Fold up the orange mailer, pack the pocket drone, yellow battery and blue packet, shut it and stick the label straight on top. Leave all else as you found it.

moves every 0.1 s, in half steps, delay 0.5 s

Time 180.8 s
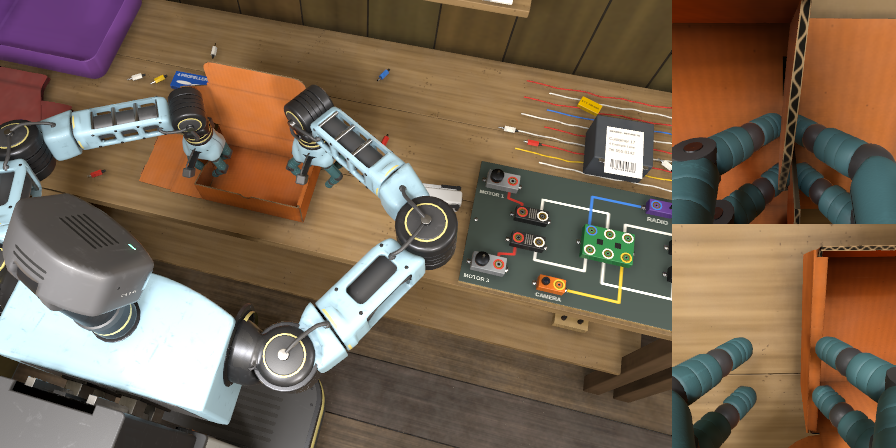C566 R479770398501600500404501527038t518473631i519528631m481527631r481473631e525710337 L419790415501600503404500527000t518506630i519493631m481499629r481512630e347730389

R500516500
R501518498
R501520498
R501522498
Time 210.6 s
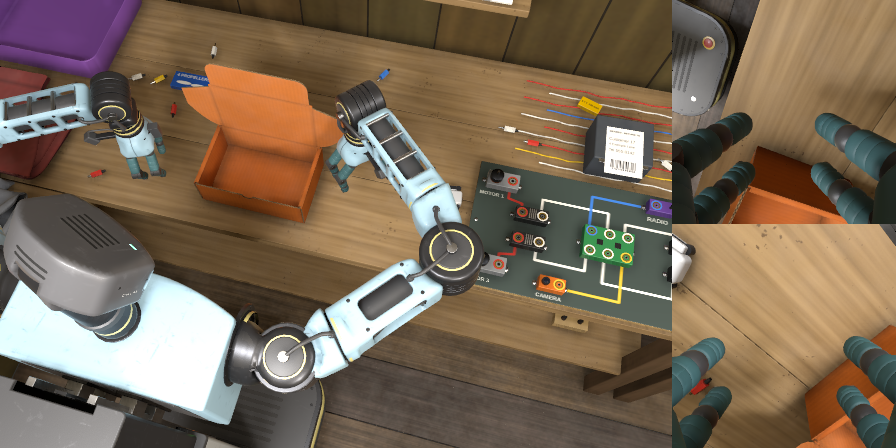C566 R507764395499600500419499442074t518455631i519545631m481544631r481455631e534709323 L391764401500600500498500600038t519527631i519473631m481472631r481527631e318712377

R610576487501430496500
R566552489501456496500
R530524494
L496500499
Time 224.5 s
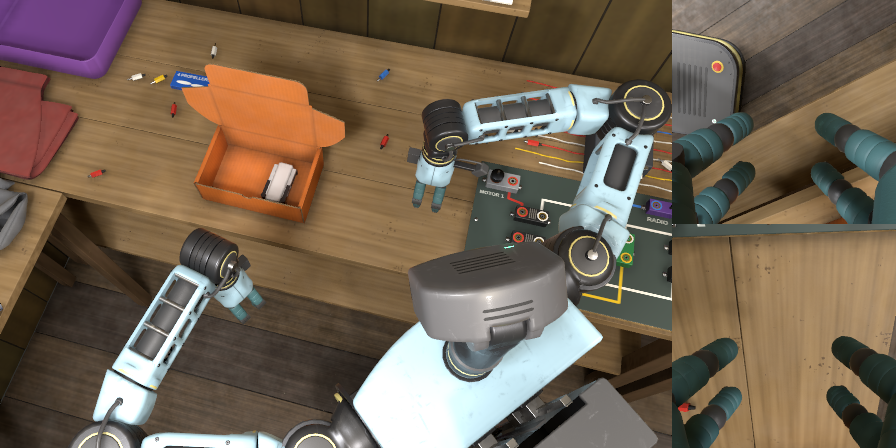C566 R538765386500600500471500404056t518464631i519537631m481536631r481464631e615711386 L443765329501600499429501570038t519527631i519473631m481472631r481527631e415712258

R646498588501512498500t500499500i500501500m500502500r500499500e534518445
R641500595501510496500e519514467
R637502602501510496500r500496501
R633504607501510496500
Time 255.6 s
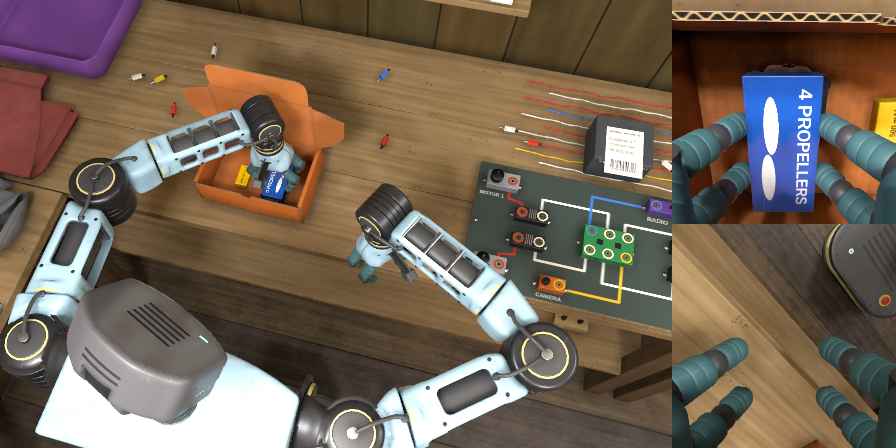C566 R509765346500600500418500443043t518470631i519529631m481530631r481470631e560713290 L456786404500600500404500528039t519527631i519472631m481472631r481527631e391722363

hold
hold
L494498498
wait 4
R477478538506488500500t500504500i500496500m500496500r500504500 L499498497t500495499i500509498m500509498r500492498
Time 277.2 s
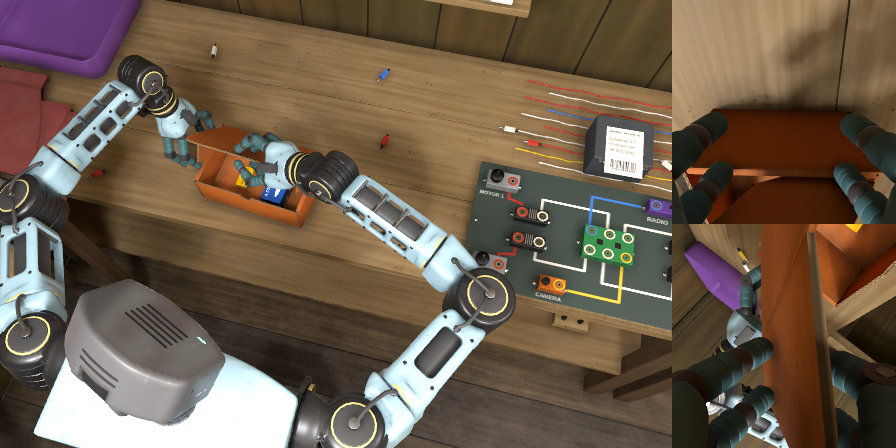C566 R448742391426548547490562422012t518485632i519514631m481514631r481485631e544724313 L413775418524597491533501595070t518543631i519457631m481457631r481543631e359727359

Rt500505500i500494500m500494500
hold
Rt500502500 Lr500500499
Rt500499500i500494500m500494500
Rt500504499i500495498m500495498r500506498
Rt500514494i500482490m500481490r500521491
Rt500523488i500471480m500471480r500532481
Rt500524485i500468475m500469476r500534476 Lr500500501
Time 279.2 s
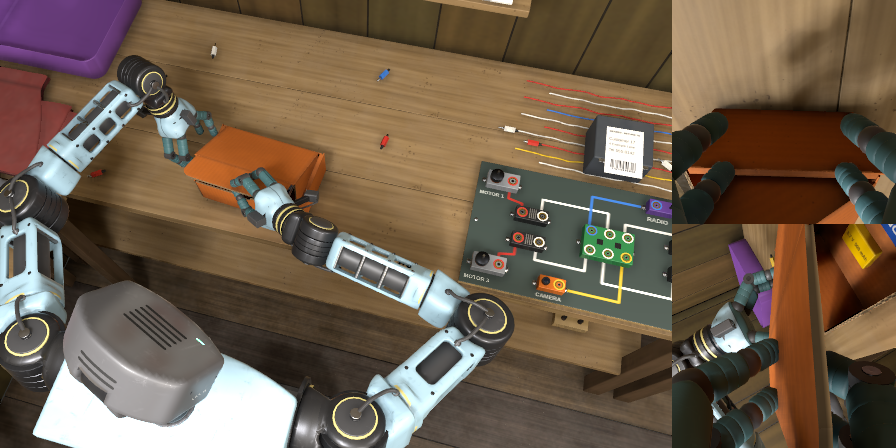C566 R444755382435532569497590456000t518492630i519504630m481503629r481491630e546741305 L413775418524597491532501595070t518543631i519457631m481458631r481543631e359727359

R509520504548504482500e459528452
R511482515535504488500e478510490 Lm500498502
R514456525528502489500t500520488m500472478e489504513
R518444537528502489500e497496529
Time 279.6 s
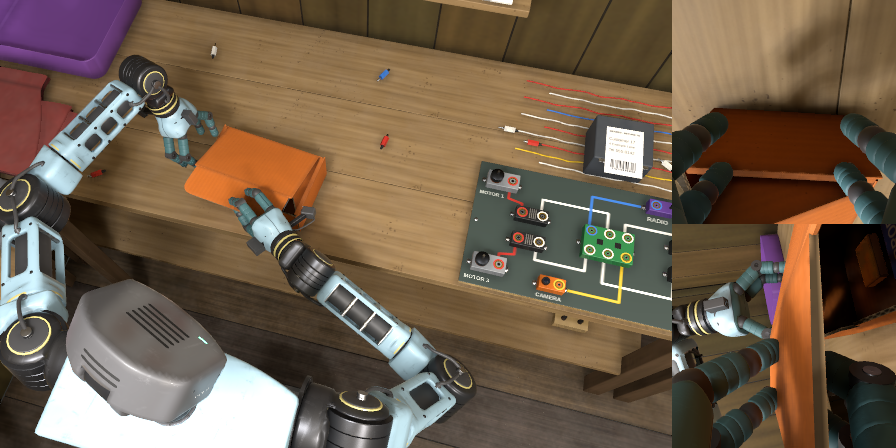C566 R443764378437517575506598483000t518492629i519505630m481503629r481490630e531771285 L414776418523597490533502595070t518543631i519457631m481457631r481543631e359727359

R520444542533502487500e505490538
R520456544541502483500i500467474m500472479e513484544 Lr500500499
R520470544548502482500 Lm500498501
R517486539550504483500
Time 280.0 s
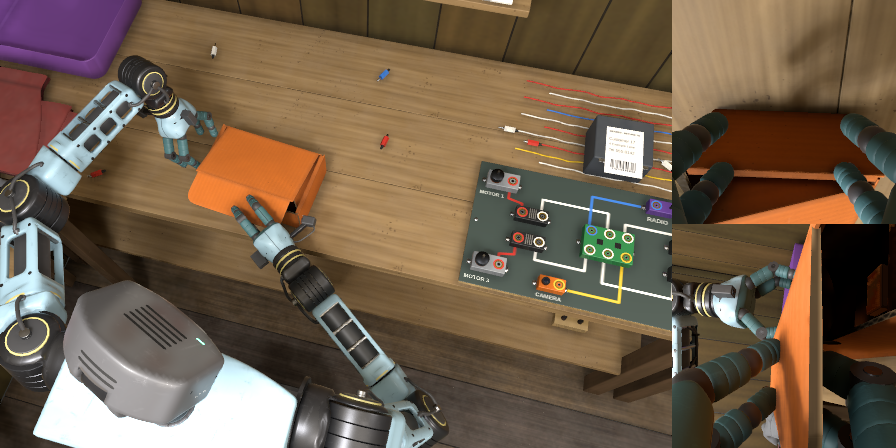C566 R443768378438501579515598511000t518493629i519505630m481502629r481490630e522779275 L413776418523597490532502595070t518543631i519457631m481457631r481543631e359727359

R516494532544504485500
R511500521530504490500
R506500511516502493500 Lr500500501
Lm500498501
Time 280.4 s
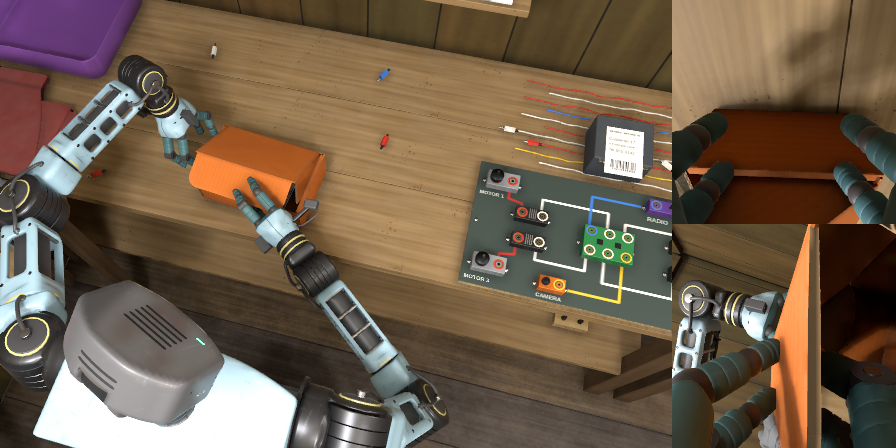C566 R446759385438490578523593530000t518493629i519505630m481502628r481490630e525776282 L413775418523597490532502595070t518543631i519457631m481457631r481543631e359727359

R504500501503502499500
R504500501
hold
Rt500518490i500469477m500474482r500531480 Lm500497500
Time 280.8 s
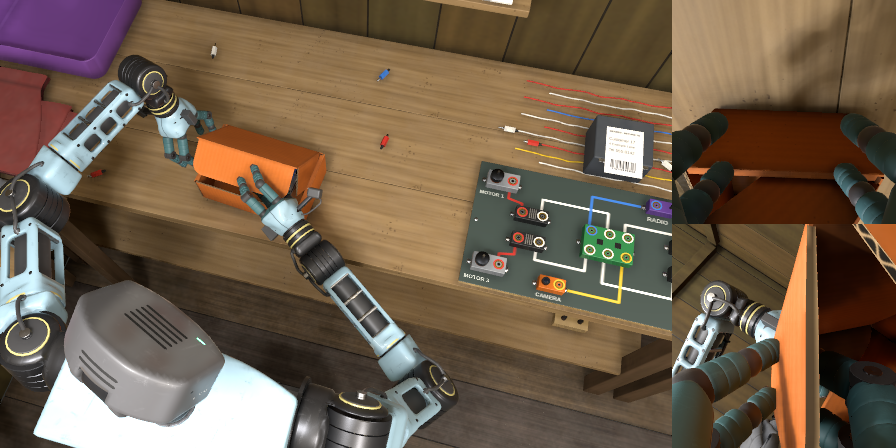C566 R447757390437478575529582549000t518492629i519505630m481502629r481490630e527773287 L414775418523597490532502595070t518543631i519457631m481457631r481543631e359727359

R503498497492502503500t500509496i500485492m500488493r500515493
R500494494477502508500t500499500i500501500m500501500r500499500 Lr500501500
R496484488456502515500t500498500i500503500m500502500r500497500e456534464
R494474483436502522500t500496500i500504500m500504500r500496500e415550452
R491468473422500526500t500487500i500516500m500518501r500488500e389554455 L501512498504500501500
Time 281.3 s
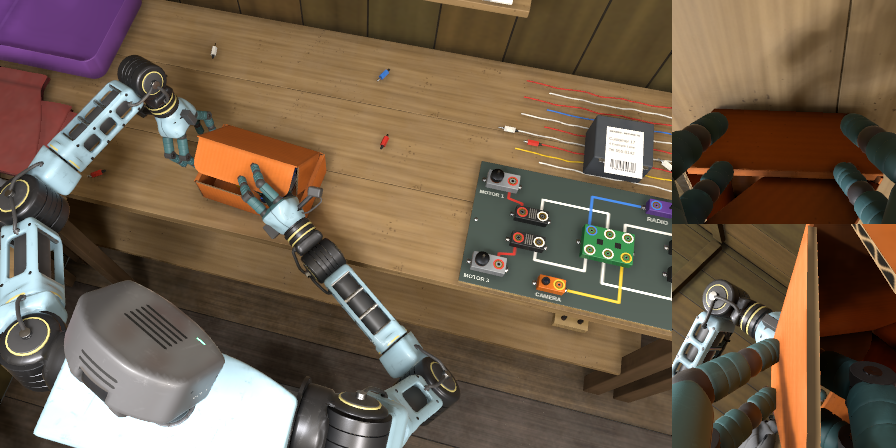C566 R447757390437477574530581551000t518492629i519505630m481502629r481490630e528773288 L413775418524597491532501595070t518543631i519457631m481457631r481543631e359727359

R495466464414502523500t500473501i500528501m500530502r500473500e387540476
R497468452417504511500t500466501i500536501m500538502r500458497e411522502 Lm500498501
R500472440422504498500t500467500i500536500m500537501r500465499e445504530
R498472426422504479500m500526500r500481500e469482574
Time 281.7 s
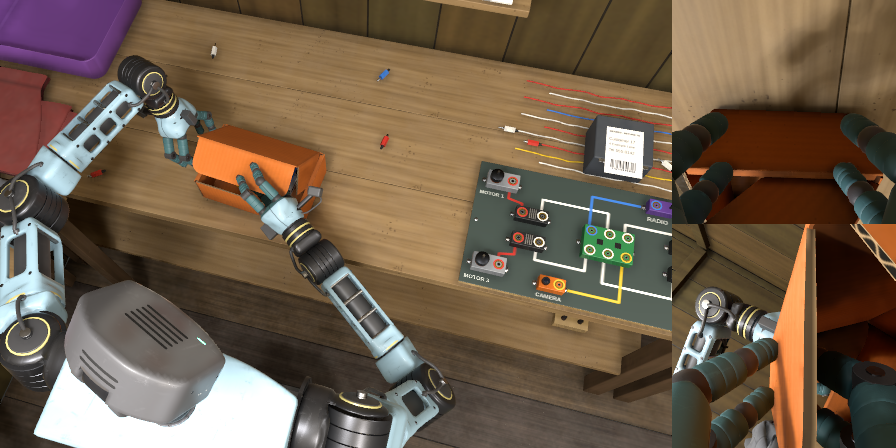C566 R447756389439485578526589537002t518489630i519507630m481504629r481486631e526775286 L414775418524597491532501595070t518543631i519457631m481457631r481543631e359727359

R497466418421502461500e485454627
R506458434436488439500t500497500r500500501e530410668
R521454463459466422500r500501500e574364681
R533452491478446412500e601326665
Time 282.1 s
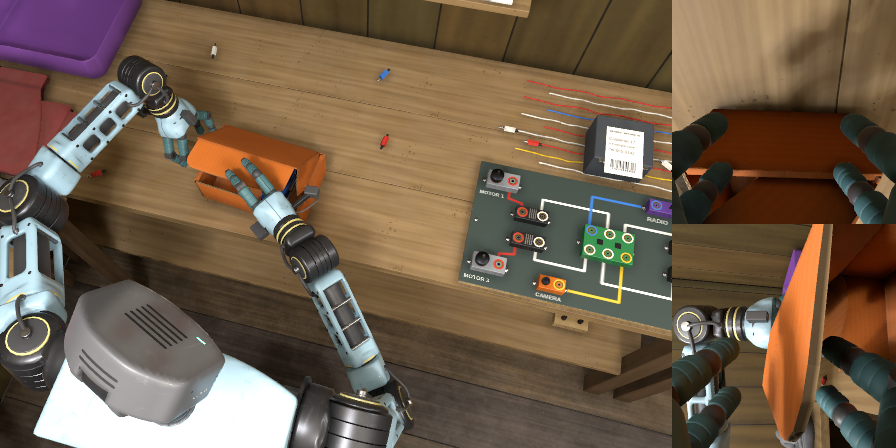C566 R446751382439520577516598487072t518454632i519542632m481541632r481449630e507782282 L413775418524597491532501595070t518543631i519457631m481457631r481543631e359727359

R542452508490434410500e603302634
R543452517495430412500e583292601
R541454522497430413500e560288572 Lm500499501
R536464535496430415500e527298551
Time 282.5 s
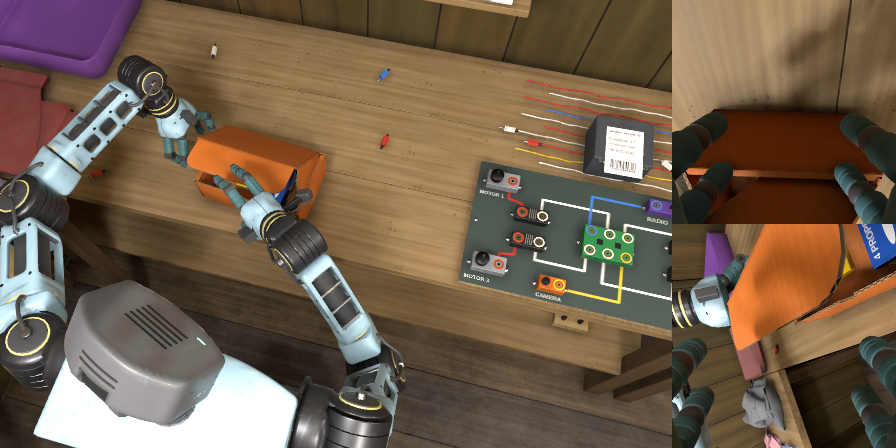C566 R445746371446557562536582456095t518444631i519555631m481555632r481443631e506776297 L413775418524597491532501595070t518543631i519457631m481457631r481543631e359727359

R530476550496430415500e495308536 Le496502499
R525486563496430417500e462334526
R523494569497430418500e439364519
R519496557498446437500e441414514
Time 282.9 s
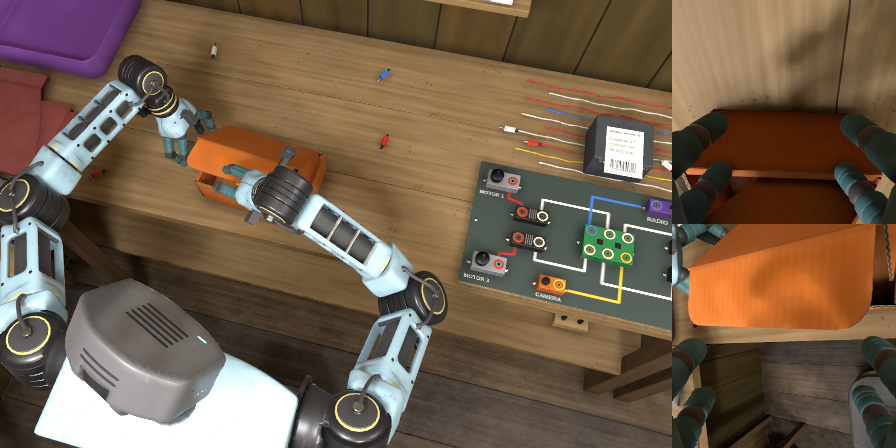C566 R452739372467586539588543479096t518444631i519556631m481556631r481444631e524739324 L414775418524597491532501595070t518543631i519457631m481456631r481543631e359727359

R512496535500468461500e464454505
hold
R503500503
hold
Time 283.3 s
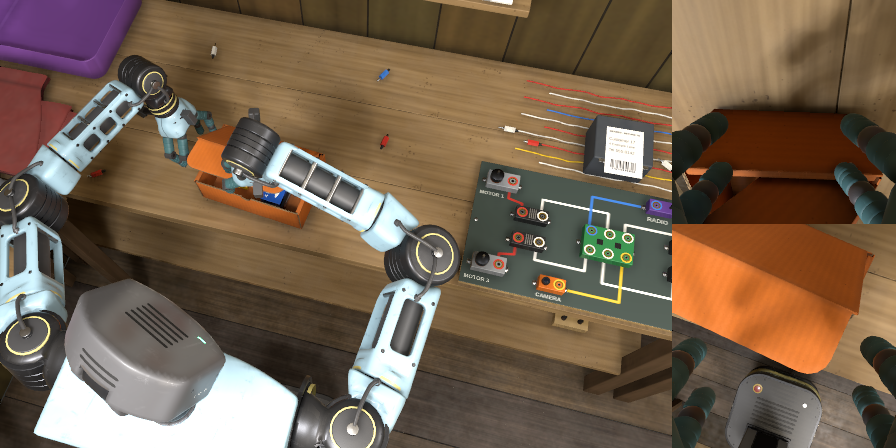C566 R456737379494596529599502513096t518444631i519556631m481556631r481444631e523715329 L413775418523597491532501595070t518543631i519457631m481457631r481543631e359727359

Lm500499502
hold
hold
L501502498m500499501
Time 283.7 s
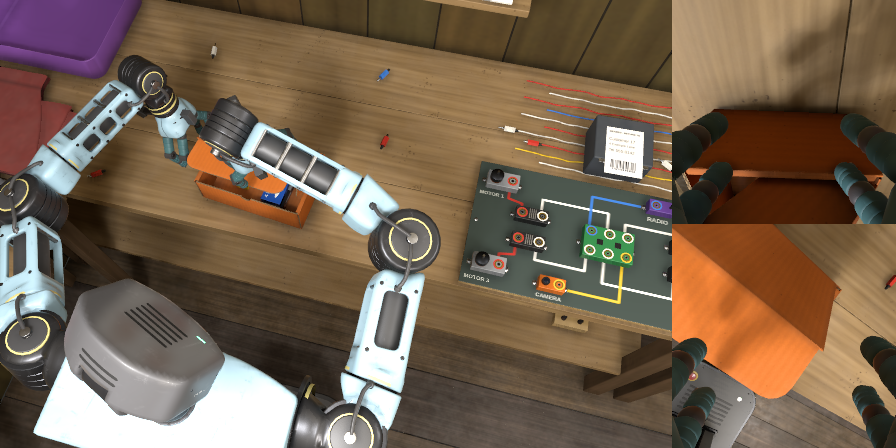C566 R458736385511595529593480532096t518444631i519556631m481556631r481444631e515704330 L413775418524597491532501595070t518543631i519457631m481457631r481543631e359727359

L498490499
L494476500
L489464502
L496464500504502501500m500501499
L508478497502506501500
L517498494500508500500
L520514493
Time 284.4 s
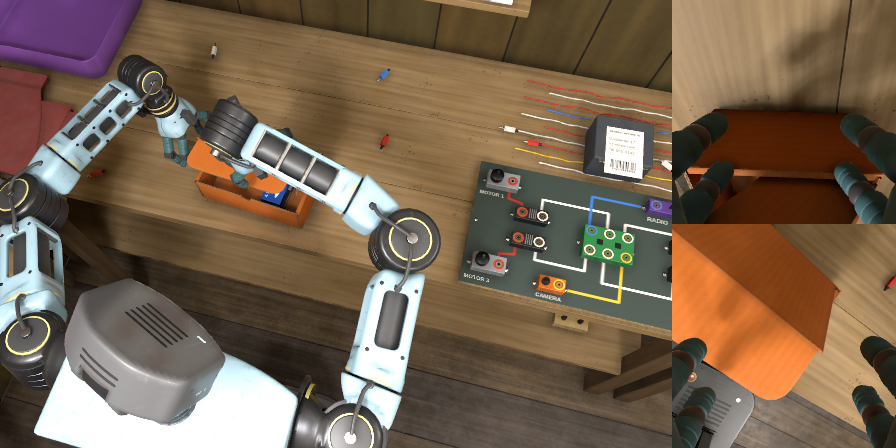C566 R458737385511595529593480532096t518444631i519556631m481556631r481444631e515704330 L413775418523597491532501595070t518543631i519457631m481456632r481543631e358726359

L516524493
L508528495
L504528495
L501524496
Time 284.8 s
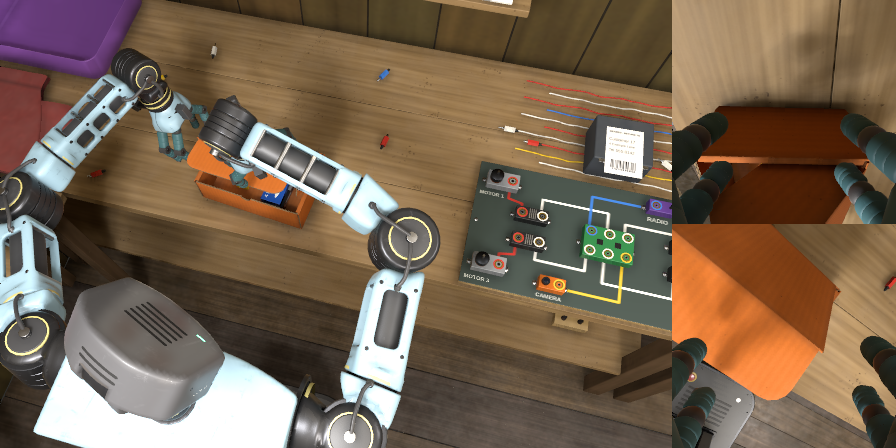C566 R458736385511595529593480532096t518444631i519556631m481556631r481444631e515704330 L413770418523597492534500594070t518543631i519457631m481457632r481543631e358725359

L501516498
L501516498
Lr500499500
hold
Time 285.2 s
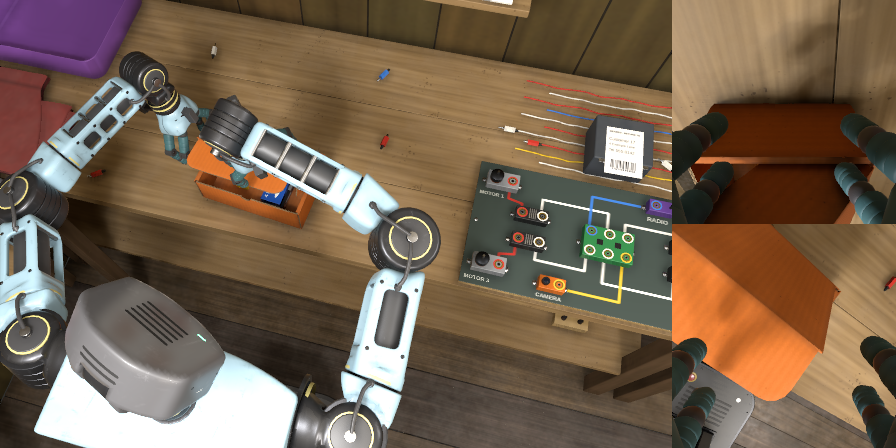C566 R458736385511595529593480532096t518444631i519556631m481556631r481444631e515704330 L415773418523597491536500593070t518543631i519457631m481457631r481543631e359726359

hold
R500520496494502504500
R500538494487504506500 Lr500499501
R500550494485504505500
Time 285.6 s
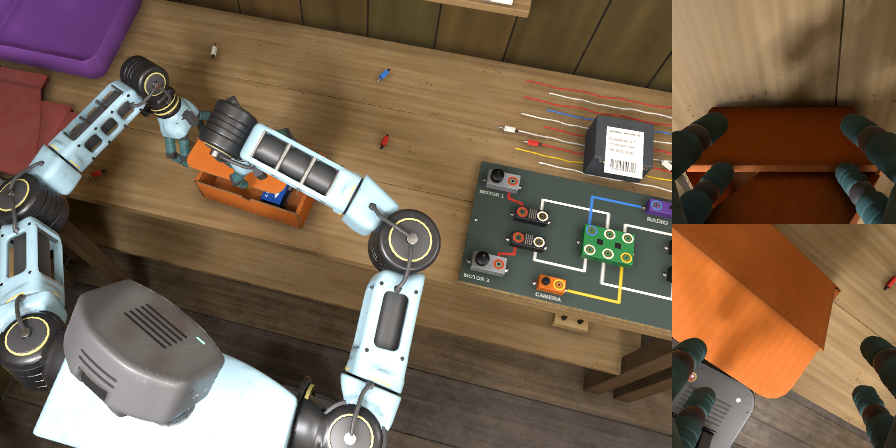C566 R458736385511595529593480532096t518444631i519556631m481556631r481444631e515704330 L415775418524597491536500593070t518543631i519457631m481458631r481544631e359727359

R503548499488502504500
R503534508 Lm500500501
R506520513502500501500 Lr500499501
R502514505524500492500
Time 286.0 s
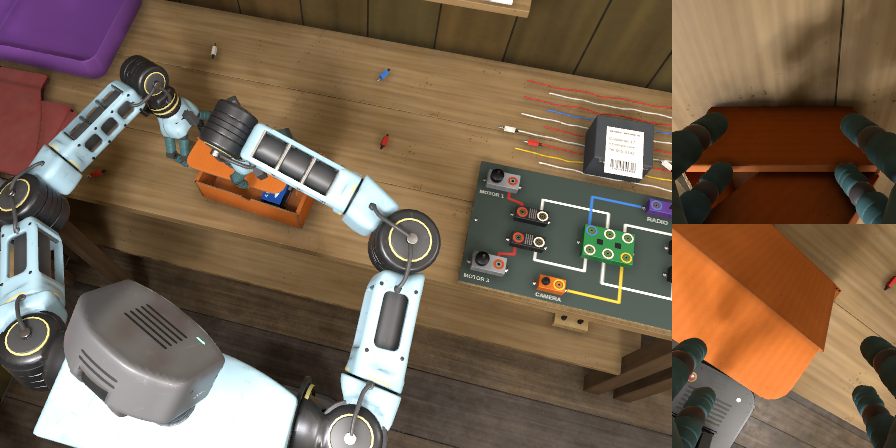C566 R458738384510596528593481531096t518444631i519556631m481556631r481444631e515705330 L415775418524597491536500593070t518543631i519457631m481457631r481543631e359727359

R500518496548500482500
R497524486565500476500 Lm500500502
R494528483570500473500
R495530485568498475500
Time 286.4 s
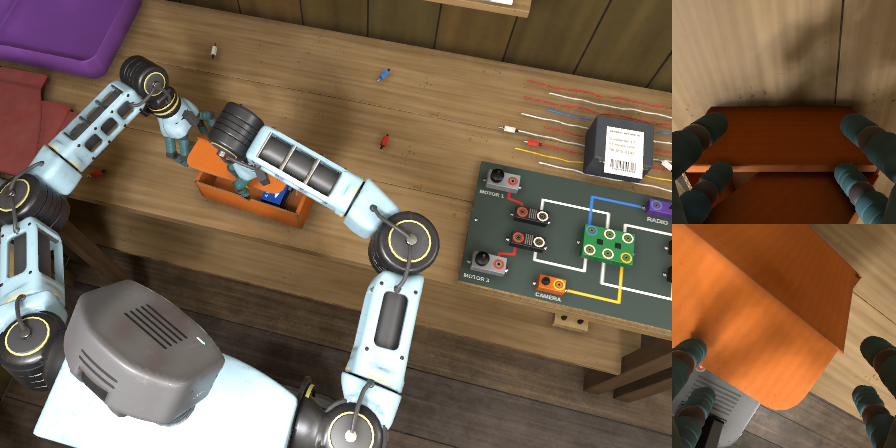C566 R458745385508597521594485531096t518444631i519556631m481556631r481444631e515709331 L415775418524597491536499593070t518543631i519457631m481457631r481543631e359727359

R497534490557498479500t501501500
R500538500537500487500 Lm500499501
R505540510515500495500t500502500 Lr500498501
R507544520490500503500
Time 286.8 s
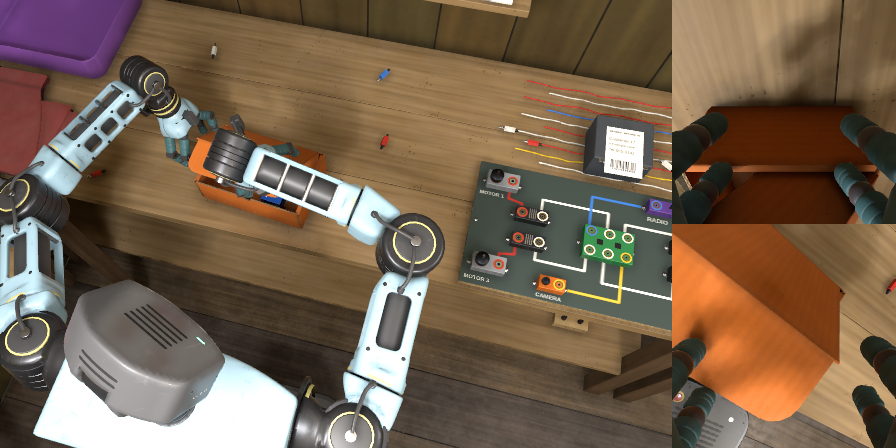C566 R458748385518587546592468525096t518443631i519556631m481556631r481444631e519708330 L415775418524597491536500593070t518543631i519457631m481457631r481543631e359727359

R511546528471500508500 Lr500497500
R515548534449502517500
R514548535435502524500 Lm500498500
R511546528439502524500
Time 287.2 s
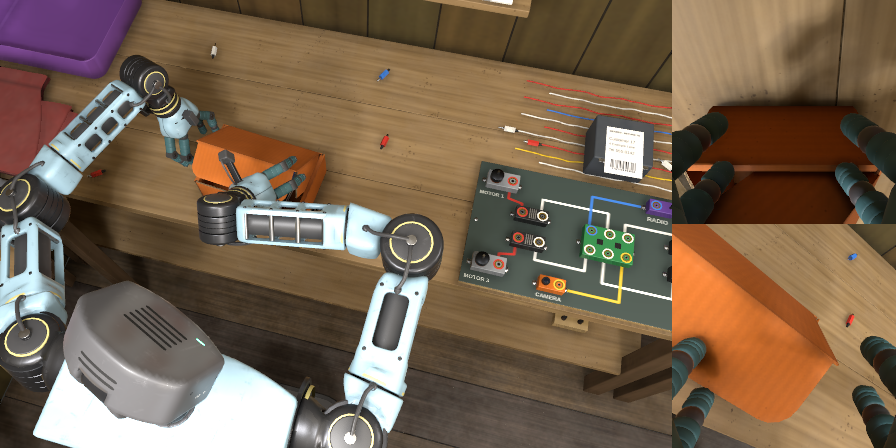C566 R458753384526567570587453513096t519444631i519556631m481556631r481443631e518709330 L415775418524597491536500593070t518543631i519457631m481458632r481544631e360727359

R507540516454500519500t501502501
R501536503
R498530493
R494528487500502500500t500504501
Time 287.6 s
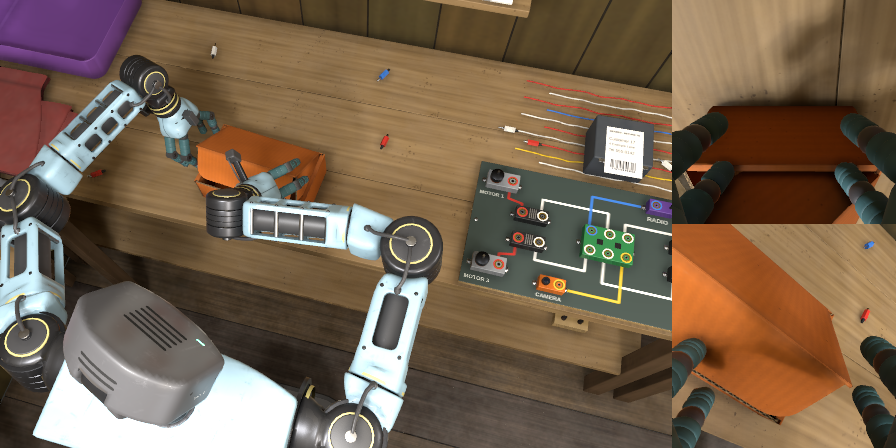C566 R459759387523576561589458519096t518443630i519556631m481556631r481444631e519712330 L415775418524597491536500593070t518543631i519457631m481458632r481544631e360727359

R494524483t500504501
R493518478492502503500t500504502
R493512474477502508500i500498501
R492506476460502515500i500497501
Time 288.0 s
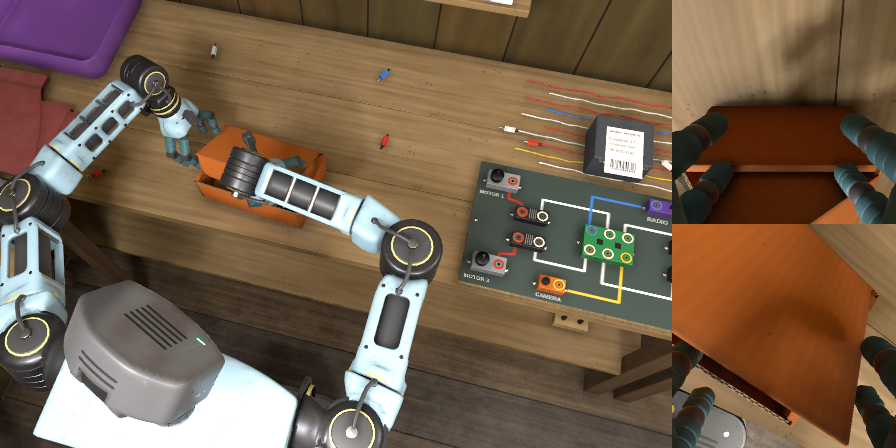C566 R460767389513593536593476529097t519442631i519556631m481556631r481444631e519717330 L415775418524597491536500593070t518543631i519457631m481457631r481543631e360727359

R491504479445502520500i500495502
R491502486437502525500i500491503m500496501r500505502 Lr500498501
R490502494436500527500t500504500i500484503m500490501r500512502 Lm500500501
R490502498444500523500t500508501i500478503m500483502r500518502
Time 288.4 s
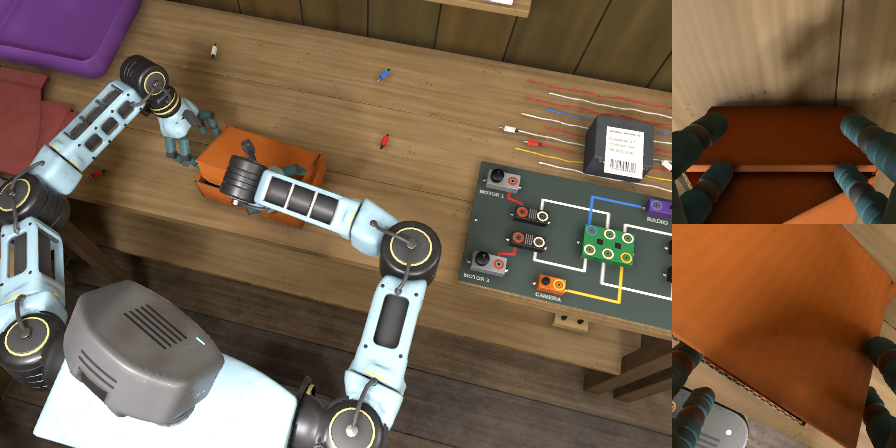C566 R459770387513592536592475529099t518443631i519559630m481556631r481444631e519718330 L415775418524597491536500593070t518543631i519457631m481457631r481543631e359727359

R490502503453500521500t500509500i500478502m500484501r500516501
R492502503466500515500t500494498i500504499m500509498r500490498 Lr500498501
R495504502479500511500i500512498r500485498
Ri500515497m500514498
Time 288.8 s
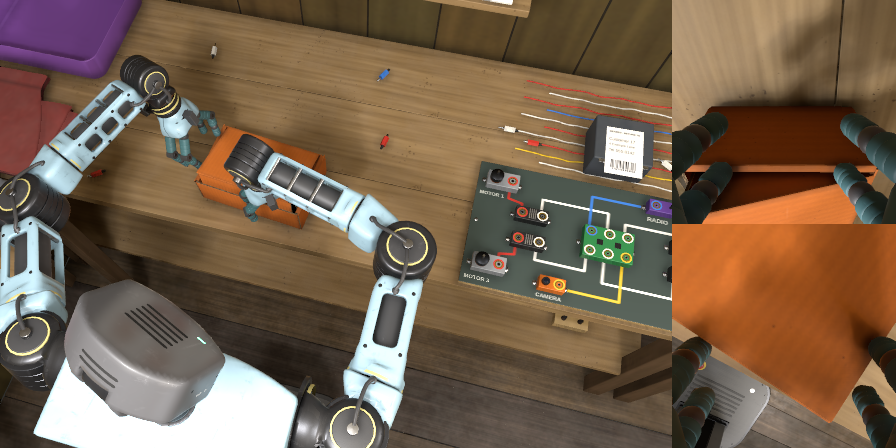C566 R458771383504600506594495533097t519447633i519560631m481554632r481446632e514720331 L415775418524597491536500593070t518543631i519457631m481456631r481543631e359727359

R502504501494500504500i500513498 Lm500500501
Ri500512498
Ri500511498
hold
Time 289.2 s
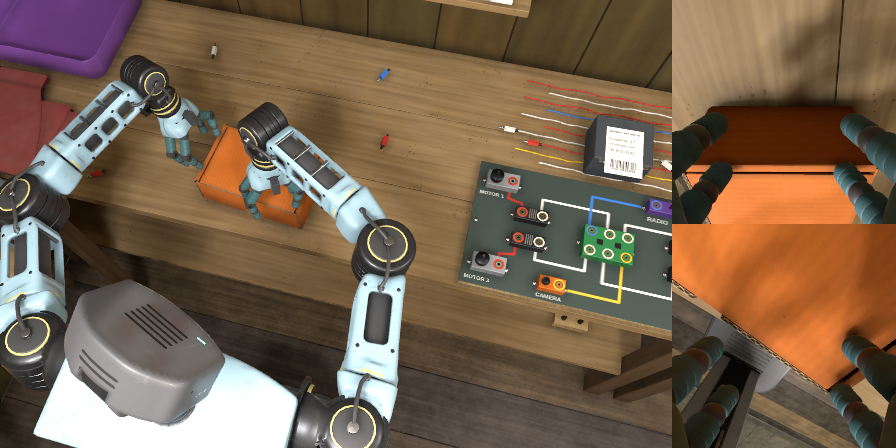C566 R456771383494598483594511532077t519453633i519545633m481542633r481458633e508721333 L415775418524597491536500593070t518543631i519457631m481457631r481543631e359727359

hold
R519456495505520498500t500513500i500490500m500488500r500512500 L500500500507526505500t500488500i500512500m500512500r500488500
R543416489514538492500i500488500 L497486501512554507500
R584410481521552495500t500512500i500487501m500489500r500511500 L498470499516576508500t500488500i500512500r500489500
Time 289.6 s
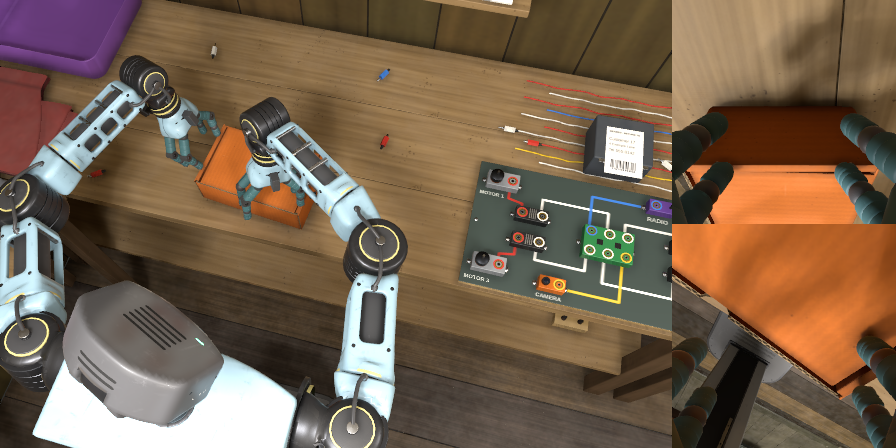C566 R455771383492597479594514531094t519444631i519554631m481555631r481445631e505721333 L415775418524597491536500593070t518543631i519457631m481457631r481543631e359727359

R622436472523556502500t500512500i500488500m500489500r500511500e647494445 L497456497518584509500t500488500i500512500m500512500r500488500
R650468468524558511500t500512500i500488500m500488500r500512500 L495450496519586507500t500488500i500512500m500512500r500488500
R660486467525556514500t500512500i500488500m500488500r500512500 L495452496517586506500t500494500i500510500m500511500r500487500
R664496469524554516500t500512500i500488500m500488500r500512500 L494454500517586506500t500495500i500505500m500506500r500494500
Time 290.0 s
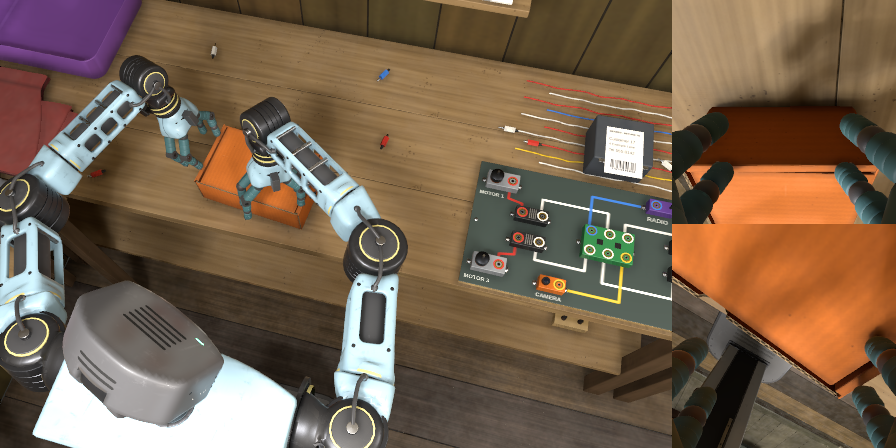C566 R456771383493598479595513529094t519447631i519558631m481553631r481446631e506721333 L415775418524597491538499592065t518541631i519459631m481458631r481543631e360727359

R663500471522554515500t500512500i500488500m500488500r500512500 L494456500517584506500i500503500m500504500r500494500
R663500471522554515500t500510500i500488500m500488500r500512500 L494458504515584506500t500496499i500504499m500505499r500495499
R663500471523554513500t500505500i500488500m500493500r500507500 L495466507513586505500t500499500i500501500m500501500r500497500
R662500470525554514500t500503500i500494500m500494500r500506500 L496480516512586507500
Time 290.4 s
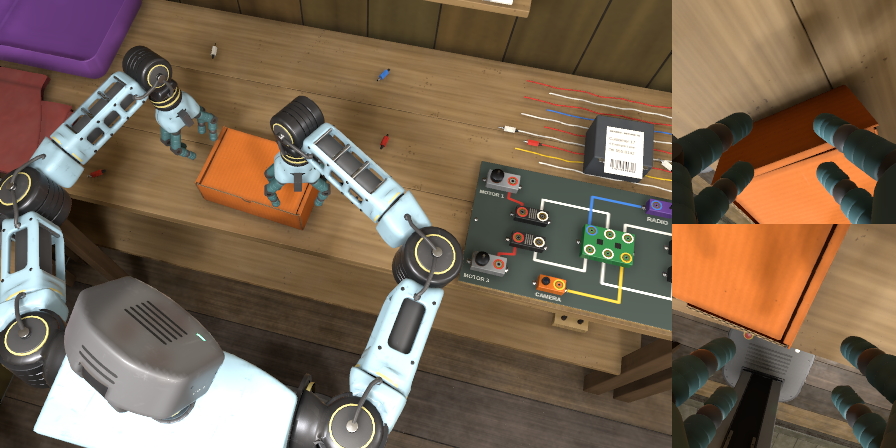C566 R473759380489599495599511501061t519464631i519541631m481539631r481461631e529718326 L414770418516598492575494566033t518524631i519474631m481474631r481529632e361723360

R662502470525554514500i500494500m500496500r500504500 L495494524512586509500m500499500
R661500472525554514500t500503499i500496498m500495498r500505498 L496506533509586510500
R661500472525554514500t500508497i500489496m500489496r500512496 L495512535507582509500
R661500472523554513500t500500501i500499500m500499500r500501500 L495512524506558507500
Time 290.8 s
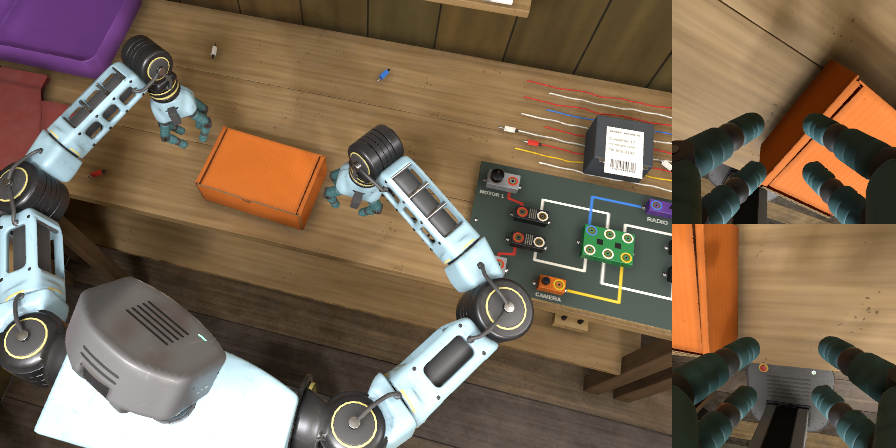C566 R503759376481597516592524469030t519480631i519526631m481523631r481477631e555722300 L413761419508600496598492516021t518518631i519481631m481482631r481519631e362718361

R659500471524554511500t500498501 L498506512503532503500
R656500472525554512500
R656500472525554512500t500498500
R658500473525554514500
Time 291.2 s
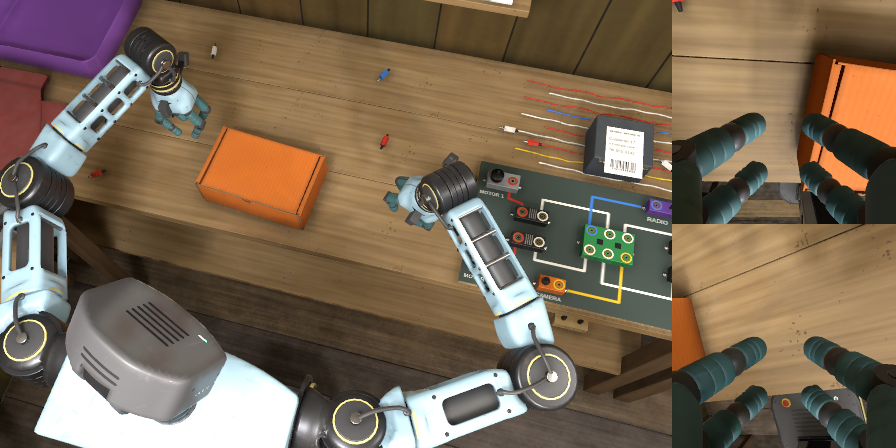C566 R530759371481591536576537447019t519483631i519519630m481518631r481482631e563721277 L412760424502600499594497467022t518519631i519481631m481481631r481519631e368717362

R658500473525556514500
R658500473525556514500
R658500473525556512500
R658500473525554512500
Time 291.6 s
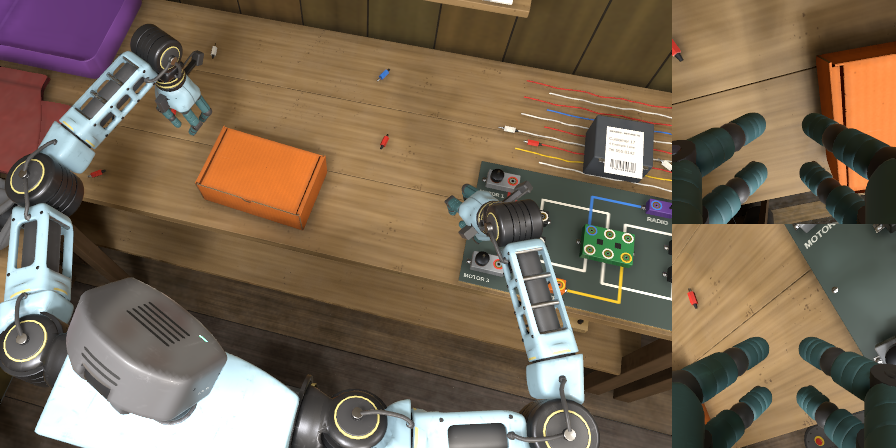C566 R557759368488584553554551433019t519483631i519518631m481517631r481483631e564717260 L412762426500600500586500449022t518519631i519481631m481481631r481519631e369716363

R656500474525554512500
R656502474525556514500
R656502474525556514500
R655502476525556514500
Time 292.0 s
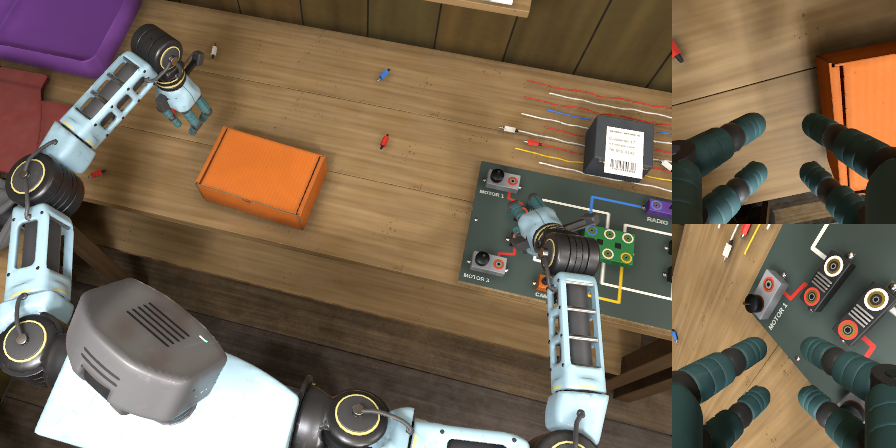C566 R584759364500575566526564428020t519482631i519518631m481517631r481483631e563715252 L412762426500600500586500449022t518519631i519481631m481481631r481519631e369716363

R646502477524552511500
R603502484517538506500
R555500491509522504500
R516500498
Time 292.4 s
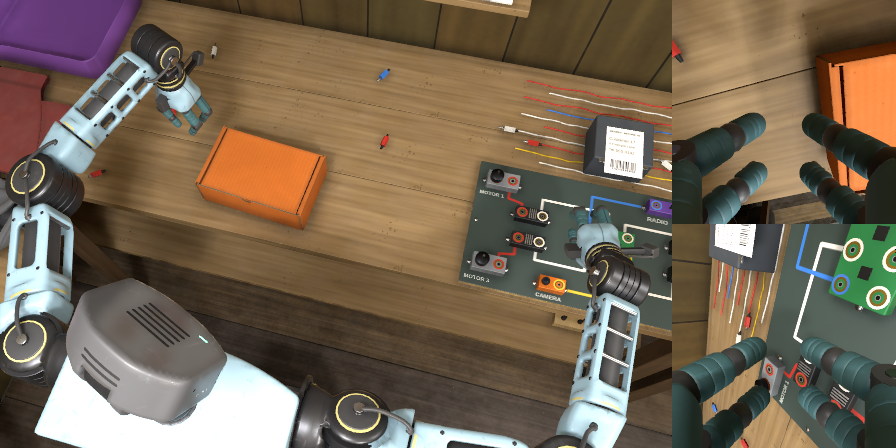C566 R607759360514566574503574433020t519482631i519518631m481517631r481483631e563715252 L412762426500600500586500449022t518519631i519481631m481481631r481519631e369716363

hold
hold
hold
hold
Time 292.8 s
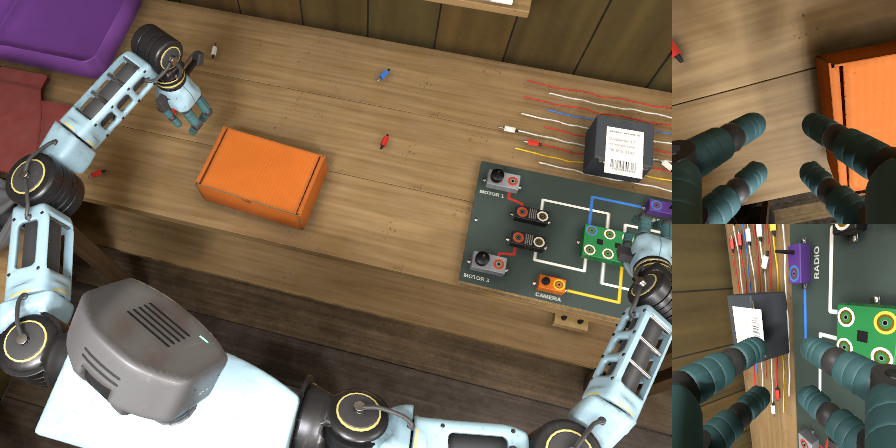C566 R633759356532558575478582447020t519482631i519518631m481517631r481483631e564718258 L412762426500600500586500449022t518519631i519481631m481481631r481519631e369716363

hold
R494496500 L494500498
hold
hold
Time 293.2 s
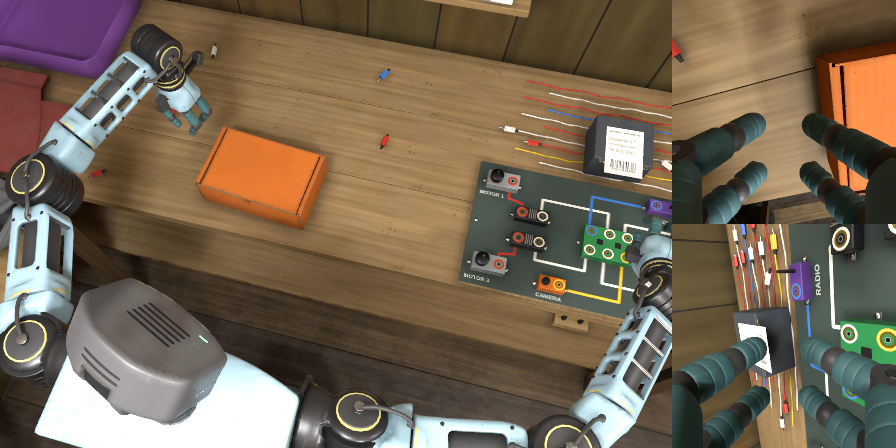C566 R635759356534557575476582448020t519482631i519518631m481517631r481483631e564719259 L412762426500600500586500449022t518519631i519481631m481481631r481519631e369716363

hold
R496498499
hold
hold
B500496504
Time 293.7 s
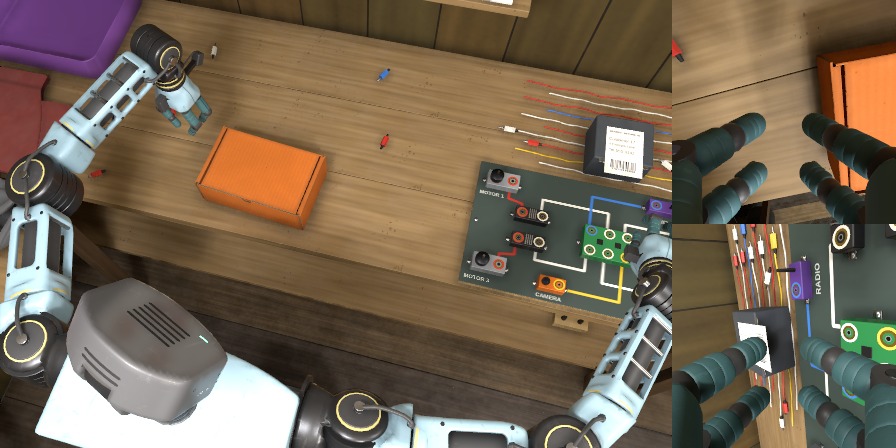C566 R634759356534557575476582448020t519482631i519518631m481517631r481483631e564719258 L412762426500600500586500449022t518519631i519481631m481481631r481519631e369716363

B499485517
B499471533
B499460545
B499457548
B499461542
B499473530
B499488513
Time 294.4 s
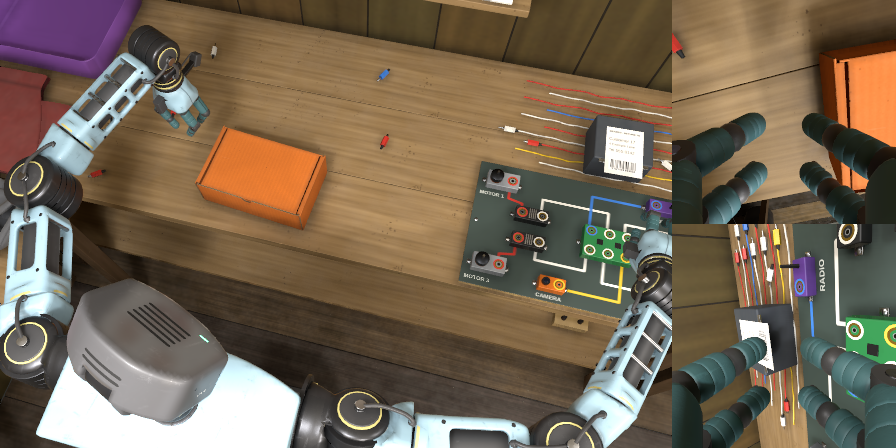C566 R634758360532557575478582447020t519482631i519518631m481517631r481483631e567719260 L410762425500600500587500451022t518519631i519481631m481481631r481519631e369716361

hold
hold
hold
hold
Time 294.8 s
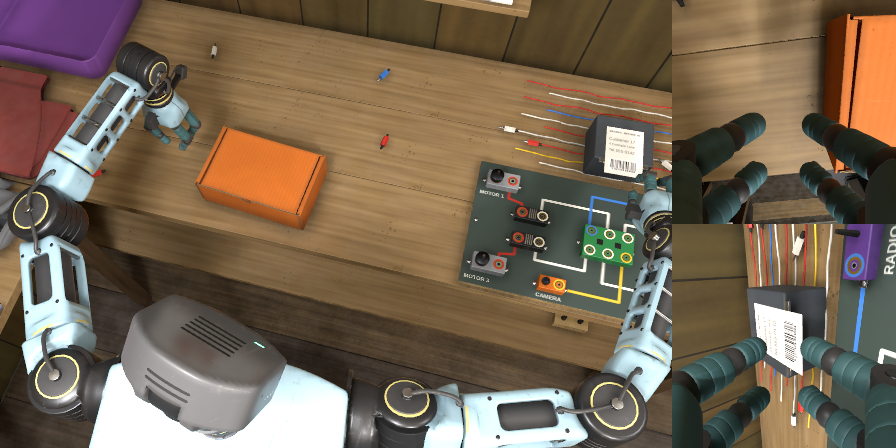C566 R637760381521557579484582445020t519482631i519518631m481517631r481483631e582719274 L407761416499600500593501463022t518519631i519481631m481481631r481519631e374716347

hold
hold
hold
hold
